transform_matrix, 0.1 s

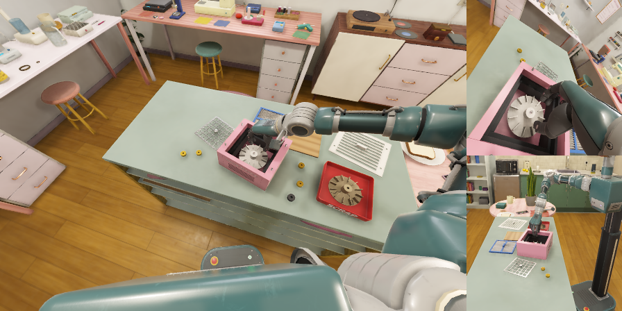R 491 -141 136, 0 1 -100, 71 71 1, 43, tips 15 18 125, 23 75 126, 6 76 125, -10 40 66, -21 39 59. Base. Head -5 58. Camera 122 -10 667, 53 -4 -85, -9 -100 0
matrix: -0.706 0.708 0.003 0.491 0.708 0.706 0.006 -0.141 0.002 0.006 -1.000 0.136; gripper: 0.043; thumb: 0.015 0.018 0.125; index: 0.023 0.075 0.126; middle: 0.006 0.076 0.125; ring: -0.010 0.040 0.066; little: -0.021 0.039 0.059
base: 0.000 0.000 0.000
head: -0.086 1.012

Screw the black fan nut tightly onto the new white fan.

matrix: -0.748 0.663 0.001 0.476 0.663 0.748 0.007 -0.151 0.004 0.006 -1.000 0.151; gripper: 0.033; thumb: 0.015 0.026 0.124; index: 0.023 0.071 0.125; middle: 0.006 0.073 0.124; ring: -0.010 0.040 0.065; little: -0.022 0.039 0.059
head: -0.084 1.009
